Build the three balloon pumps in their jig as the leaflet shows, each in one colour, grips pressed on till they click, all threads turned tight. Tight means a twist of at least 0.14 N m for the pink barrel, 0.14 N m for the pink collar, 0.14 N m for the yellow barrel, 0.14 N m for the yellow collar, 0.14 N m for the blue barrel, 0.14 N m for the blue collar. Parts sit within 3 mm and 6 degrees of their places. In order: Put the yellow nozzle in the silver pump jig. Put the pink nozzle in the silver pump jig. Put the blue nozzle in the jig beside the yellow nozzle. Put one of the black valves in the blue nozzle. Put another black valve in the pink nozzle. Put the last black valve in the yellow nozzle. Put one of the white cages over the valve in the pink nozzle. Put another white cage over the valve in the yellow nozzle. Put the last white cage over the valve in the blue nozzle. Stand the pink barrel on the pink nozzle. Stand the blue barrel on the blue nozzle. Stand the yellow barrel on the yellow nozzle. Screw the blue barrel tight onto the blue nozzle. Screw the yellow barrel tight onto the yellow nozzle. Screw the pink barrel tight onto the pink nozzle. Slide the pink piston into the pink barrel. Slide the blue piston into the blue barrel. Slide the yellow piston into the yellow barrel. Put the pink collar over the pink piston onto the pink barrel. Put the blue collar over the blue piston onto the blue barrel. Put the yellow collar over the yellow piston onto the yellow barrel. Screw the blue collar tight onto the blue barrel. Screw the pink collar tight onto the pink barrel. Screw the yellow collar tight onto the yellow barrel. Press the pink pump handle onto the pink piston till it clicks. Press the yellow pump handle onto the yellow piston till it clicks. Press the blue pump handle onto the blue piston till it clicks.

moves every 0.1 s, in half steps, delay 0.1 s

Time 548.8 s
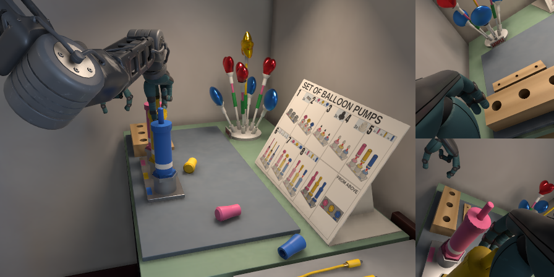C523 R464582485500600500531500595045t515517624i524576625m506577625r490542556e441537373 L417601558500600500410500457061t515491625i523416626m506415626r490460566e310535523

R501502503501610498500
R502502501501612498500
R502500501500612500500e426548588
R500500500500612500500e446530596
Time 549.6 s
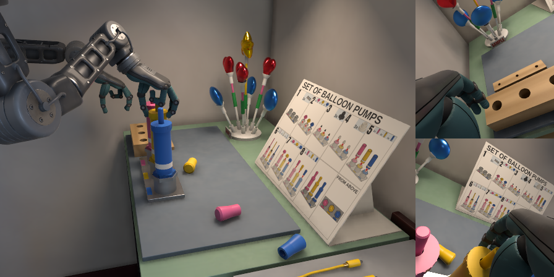C523 R464583485500600501600500491045t515516624i524576626m506576625r490542556e418552399 L417601558500600500410500457061t515491625i523416626m506415626r490460566e310535523

hold
hold
hold
R500500500499498497500t502513498i499493499m500494499r500501500
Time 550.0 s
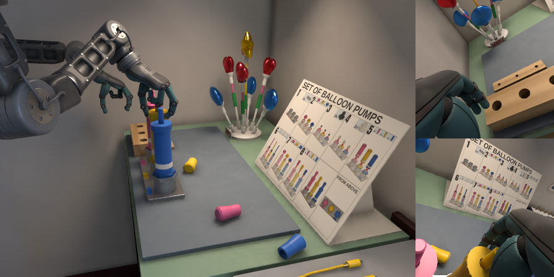C523 R464583485500600500598500480045t515516624i524576626m506576625r490542556e416552403 L417601558500600500410500457061t515491625i523416626m506415626r490460566e310535523

R500500500499494497500t500503500i500498500m500498500r500501500
R500500500501482498500t500499500i500502500m500501500r500499500e517498479
R502500501500464500500t500497500i500504500m500504500r500499500
R503500499498434499500t500495500i500507500m500507500r500499501
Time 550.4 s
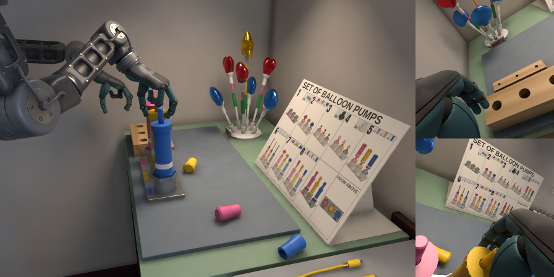C523 R464583485501600500599499485047t515515624i524577626m506577625r490543556e417552401 L417601558500600500410500457061t515491625i523416626m506415626r490460566e310535523

R500500500498406499500t500495500m500506500r500499505
R500500500501392498500t500497500m500503500r500499505e563466397
R500500500501388498500r500499506
R500500500500388500500r500499505
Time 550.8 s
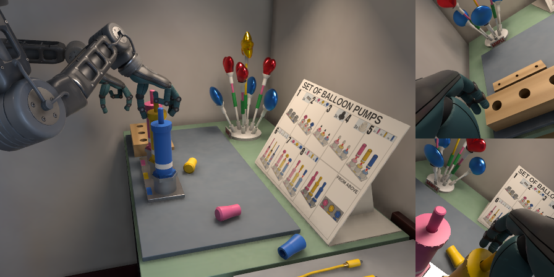C523 R464583485501600500591499542059t515510624i524583626m506584625r490541560e427548385 L417601558500600500410500457061t515491625i523416626m506415626r490460566e310535523

R500498500500388500500t500501500
R500498500500390500500i499500500r500500502
R500498500502394501500r500500501
R502500501501396503500
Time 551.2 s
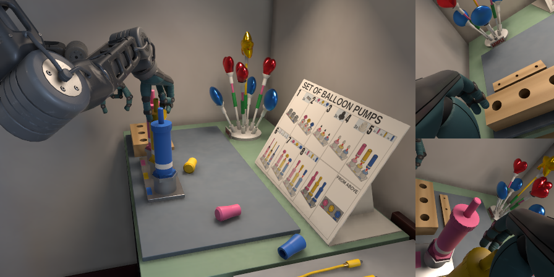C523 R464583485501600500536500593059t515510624i524584626m506584625r490540565e443536373 L417601558500600500410500457061t515491625i523416626m506415626r490460566e310535523

R502498501499398502500
R502498501500398500500
R499498502500396500500e538478563
R499500502499392502500
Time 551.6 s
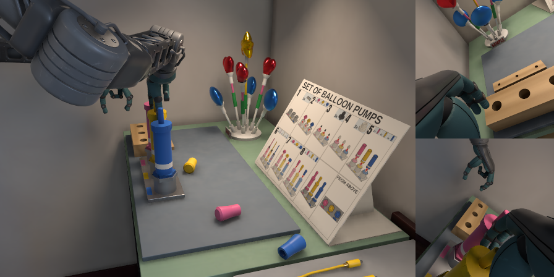C523 R465582485501600501466500594058t515510624i523584626m506584625r490540566e456524377 L417601558500600500410500457061t515491625i523416626m506415626r490460566e310535523

R499498502499390502500
R499498502497388501500
R497498501498388499500
R497500501498398499500
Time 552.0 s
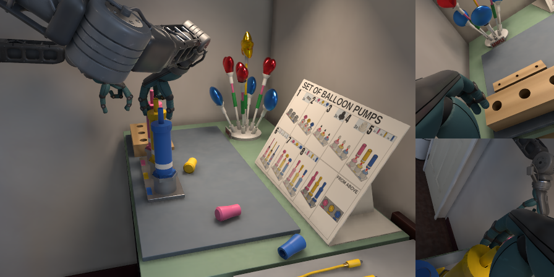C523 R465582485499600501411499545058t515510624i523584626m506584625r490540566e462521394 L417601558500600500410500457061t515491625i523416626m506415626r490460566e310535523

R500500500497416501500
R500500500497444501500
R497498501498474499500
hold
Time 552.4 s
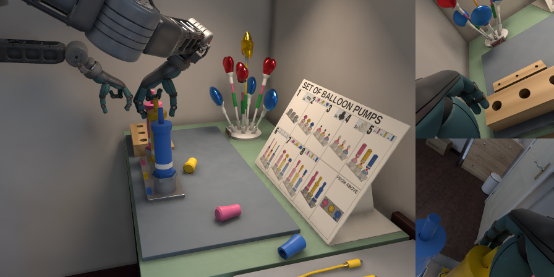C523 R464582485498600501401498488058t515510624i523584626m506584625r490540566e463517410 L417601558500600500410500457061t515491625i523416626m506415626r490460566e310535523

R501500498
hold
Rt500505500i500496500m500495500
hold
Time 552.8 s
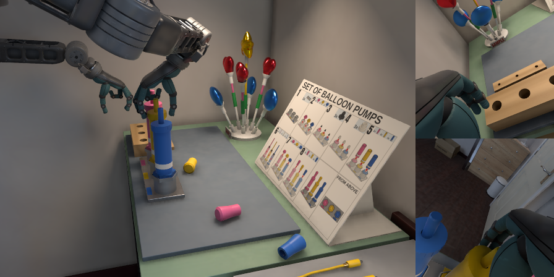C523 R464582485499600500401499485058t515510624i523584626m506584625r490540566e463516411 L417601558500600500410500457061t515491625i523416626m506415626r490460566e309535523

Rt500505500i500496500m500495500
Rt500504500i500495500m500495500
Rt500504500i500495500m500495500
Rt500499500i500498500m500500499
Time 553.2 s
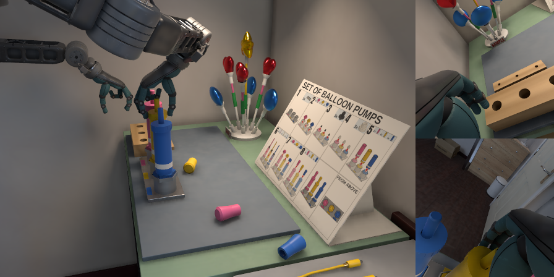C523 R464582485499600500401499485048t515515624i523578626m506578626r490540566e463516411 L417601558500600500410500457061t515491625i523416626m506415626r490460566e309535523

Rt500507499i500497499m500497499
Rt501515498i500494499m500494498r500500497
R500500500500504500500t501521496i499491498m500491498
R500500500500520500500m500491498r500500497
R500500500500544500500i499490499m500489498r500500497e501508461
